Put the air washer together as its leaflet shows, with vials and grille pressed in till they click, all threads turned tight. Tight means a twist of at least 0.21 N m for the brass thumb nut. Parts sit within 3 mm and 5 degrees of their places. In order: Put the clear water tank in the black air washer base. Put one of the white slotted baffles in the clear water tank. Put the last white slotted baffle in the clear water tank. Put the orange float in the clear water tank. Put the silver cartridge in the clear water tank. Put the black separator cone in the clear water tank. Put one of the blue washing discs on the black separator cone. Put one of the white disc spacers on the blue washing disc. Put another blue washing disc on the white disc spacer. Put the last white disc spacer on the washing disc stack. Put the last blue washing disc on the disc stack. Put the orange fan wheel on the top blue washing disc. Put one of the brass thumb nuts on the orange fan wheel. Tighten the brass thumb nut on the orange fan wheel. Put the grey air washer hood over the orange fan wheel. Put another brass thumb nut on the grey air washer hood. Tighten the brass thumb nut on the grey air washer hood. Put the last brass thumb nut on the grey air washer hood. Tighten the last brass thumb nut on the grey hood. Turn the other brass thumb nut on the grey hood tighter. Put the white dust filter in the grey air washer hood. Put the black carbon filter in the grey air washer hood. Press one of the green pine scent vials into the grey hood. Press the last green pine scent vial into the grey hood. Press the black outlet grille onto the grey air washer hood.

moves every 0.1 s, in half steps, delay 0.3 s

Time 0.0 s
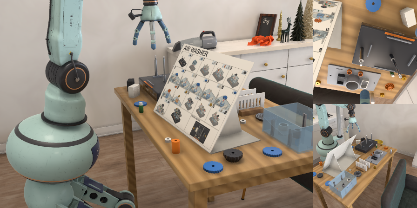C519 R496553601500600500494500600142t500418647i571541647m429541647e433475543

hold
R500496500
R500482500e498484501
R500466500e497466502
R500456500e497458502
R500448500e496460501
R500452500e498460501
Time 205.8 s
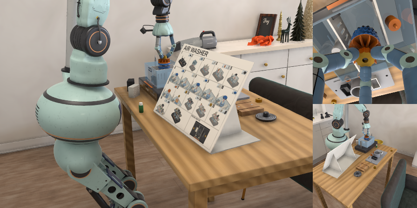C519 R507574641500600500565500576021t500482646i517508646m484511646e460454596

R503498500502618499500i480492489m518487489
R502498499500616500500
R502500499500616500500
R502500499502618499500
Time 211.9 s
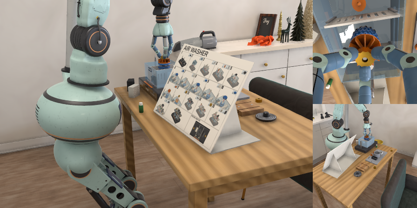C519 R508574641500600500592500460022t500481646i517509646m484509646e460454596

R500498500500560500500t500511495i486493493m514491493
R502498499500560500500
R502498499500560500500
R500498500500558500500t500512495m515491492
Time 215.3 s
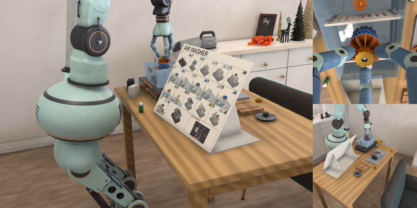C519 R508574642500600500599500489033t500476646i522512647m478513647e460454596

hold
R500500500500506500500t500504500i495498500m505497500
R500500500500512500500
R500500500500526500500t500504500i495497500
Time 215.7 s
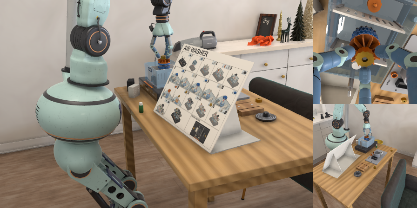C519 R508574641500600500600500509033t500476646i522512647m478513647e460454596

R500500500500538500500t500505500i495497500m505497500
R500500500500548500500t500504498i494497497m506496497
R500500500500554500500t500512495i483491491m516490491
R500500500500554500500t500519490i474486483m525484483
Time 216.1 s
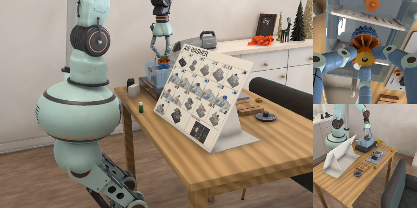C519 R508574641500600500600500495026t500479647i518510647m482511647e460454596

R500500500500554500500t500521488i472487481m525482481
R500498500500554500500m523481482
R501498502500556500500t500520489i470491482m521480483
R501498502502556499500i469493482m518477484
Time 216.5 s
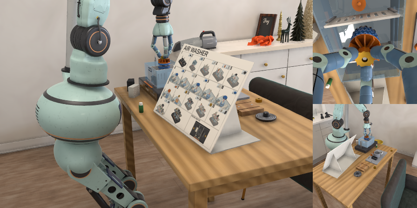C519 R508574641500600500590500457021t500481646i518506646m487512646e460454596

R500498500500552500500i470496483m518475483
R499496498500540500500i470499484m517473483
R499496498500528500500i470501484m516470483
R499496498500520500500i470502484m515469482
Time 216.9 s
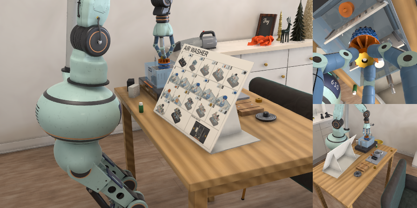C519 R508574642500600500566500425020t500482645i517501645m489516645e460454597

R499500498500498500500t501520489i469503484m514468482
hold
Rt501520489i469505484m514466481
hold
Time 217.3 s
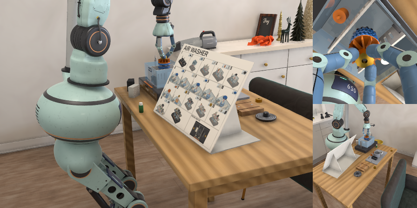C519 R508574642500600500551500414020t500482645i517501645m490516645e460454597

Rt501520489i469506485m514465481
R499500498500500500500
Rt501520489i469507485
hold
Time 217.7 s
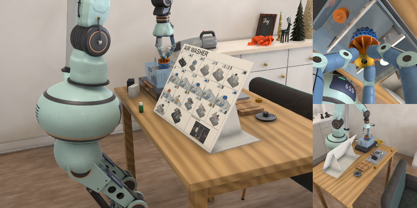C519 R508574642500600500555500416020t500482645i516502645m488515645e460454597

hold
Rt501518491i472503486m517470482
Rt500508496i487501495m508485494
Rt500499500i501500500m499500500
Rt500497500i502502500m498501500
R497500500t500496500i503504500m496502500
Rt500487500i512511500m486504500
Rt500475501i525519500m473508500
Rt500473501i527521501m472509501
